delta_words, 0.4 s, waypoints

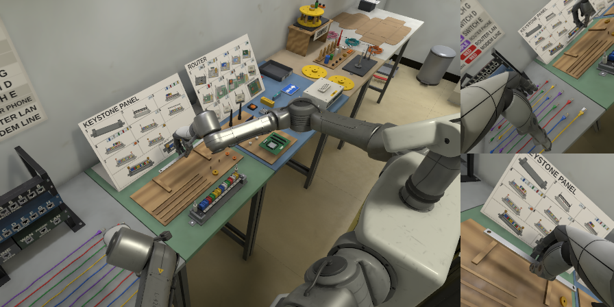R -143 875 871, -1 100 1, -77 -1 63, 7, tips 17 39 134, 26 62 135, 7 62 135, -11 46 61. L -234 803 407, 1 100 0, 62 0 -78, 104, tips 9 10 133, 25 -112 135, 6 -113 135, -11 -113 131. Base. Camera 995, 3 71 71, 100 -5 0

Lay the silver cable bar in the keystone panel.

R right 80 down 1 near 68 tipright 1 close 7t502521492i498489496m499491495r500500500 L right 0 tipaway 0t500500500i500500500m500500500 B500500500
